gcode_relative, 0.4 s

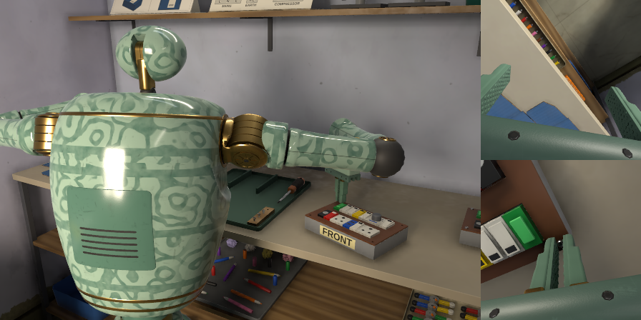R 445 -472 60, 0 0 -100, 80 61 0, 8. L 438 351 125, -1 0 -100, -37 93 0, 110. Base. Camera -817 -398 595, 93 18 -31, 18 -98 -2

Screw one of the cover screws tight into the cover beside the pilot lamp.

T1 G91 G1 X0.6 Y0.3 Z-0.1 A0.0 B-0.1 C-23.8 S0.4
